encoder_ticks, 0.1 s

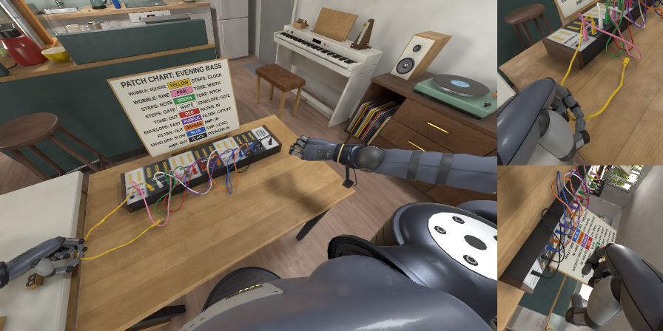R joints 78 102 -110 123 -138 -15 132, 463 -373 173, 93 -10 -34, 11 99 2, 19, tips 17 23 107, 17 71 108, 6 43 75, -10 40 66, -22 39 59. L joints 0 92 -36 102 141 -31 -46, 394 390 48, -17 -37 -91, -91 41 0, 0, tips 18 -38 106, 19 -51 108, 7 -45 63, -10 -43 56, -22 -41 51. Torso joints 659. Base. Camera 120 -29 604, 58 -24 -78, -38 -93 0
2936,3209,793,3444,475,1877,3550,19,17,23,107,17,71,108,6,43,75,-10,40,66,-22,39,59,2048,3100,1642,3209,3649,1691,1519,0,18,-38,106,19,-51,108,7,-45,63,-10,-43,56,-22,-41,51,659,0,0,2048

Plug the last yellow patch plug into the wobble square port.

2936,3210,793,3444,475,1877,3550,20,17,22,107,17,71,108,6,43,74,-10,40,66,-21,39,59,2047,3099,1640,3209,3651,1693,1517,1,19,-47,101,21,-41,102,7,-45,63,-10,-44,56,-21,-41,51,659,0,0,2048
